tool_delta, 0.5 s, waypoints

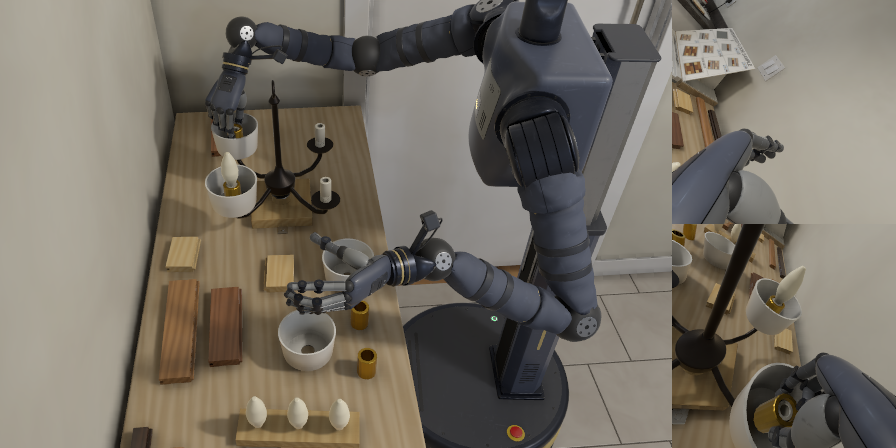R -231 900 1247, 0 100 0, -36 0 -93, 16, tips 11 25 125, 21 67 126, 7 45 69, -10 41 63, -21 41 57. L -45 765 707, -95 -13 27, 27 1 96, 96, tips 15 12 123, 21 -106 124, 4 -106 125, -13 -107 122, -28 -104 102. Base. Camera 1894, 0 69 72, 100 0 0

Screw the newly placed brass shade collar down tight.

R500499499500500500507t506496499i494506500m500500499r500500500l500500500 L500500500 B500500500
